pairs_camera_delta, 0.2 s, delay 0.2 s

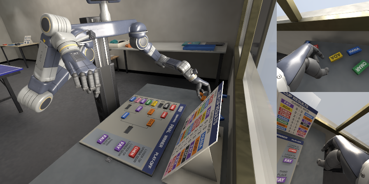R -155 0 504, 8 89 44, 71 26 -65, 17, tips 15 24 124, 15 69 125, 7 43 74, -10 40 66, -22 39 60. L 429 31 984, 11 99 8, -99 12 -7, 20, tips 15 -22 124, 15 -71 125, 6 -43 74, -9 -40 66, -21 -39 60. Base. Camera 546, -7 -89 -44

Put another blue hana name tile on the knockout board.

R: position x=+0 y=+0 z=+0 grip=-1 thumb thumb_x=+0 thumb_y=+1 thumb_z=+0 index index_x=+1 index_y=-1 index_z=+0 middle middle_x=+0 middle_y=+0 middle_z=+0 ring ring_x=+0 ring_y=+0 ring_z=+0 little little_x=+0 little_y=+0 little_z=+0 | L: position x=+33 y=-8 z=+17 rotation rx=-0.6 ry=-8.4 rz=-4.1 grip=-1 thumb thumb_x=+0 thumb_y=+0 thumb_z=+0 index index_x=+0 index_y=+0 index_z=+0 middle middle_x=-1 middle_y=+0 middle_z=+0 ring ring_x=+0 ring_y=+0 ring_z=-1 little little_x=+0 little_y=+0 little_z=+0
